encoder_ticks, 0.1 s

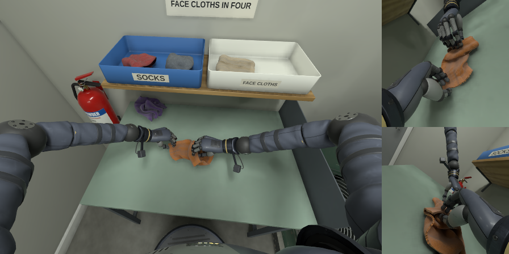R joints 70 40 -125 86 42 30 21, 470 -68 844, 15 52 -84, 22 81 54, 9, tips 15 34 124, 21 59 125, 4 56 126, -13 55 122, -28 58 109. L joints 75 27 -124 72 0 19 71, 544 56 819, 6 -23 -97, -26 94 -24, 14, tips 15 -31 124, 21 -62 125, 4 -59 125, -13 -58 122, -28 -60 109. Torso joints 784. Base. Head -6 52. Camera 124 -8 1489, 62 -6 -78, -10 -100 0
2843,2505,626,3030,2525,2388,2284,9,15,34,124,21,59,125,4,56,126,-13,55,122,-28,58,109,2898,2360,639,2867,2049,2263,2861,14,15,-31,124,21,-62,125,4,-59,125,-13,-58,122,-28,-60,109,784,0,0,2048,1984,2635

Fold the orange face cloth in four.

2796,2506,651,2985,2521,2478,2269,1,15,38,124,21,55,125,4,50,125,-13,49,122,-28,52,109,2792,2398,772,2826,2060,2334,2756,7,15,-34,124,21,-58,125,4,-54,125,-13,-52,122,-28,-54,109,784,0,0,2048,1982,2634
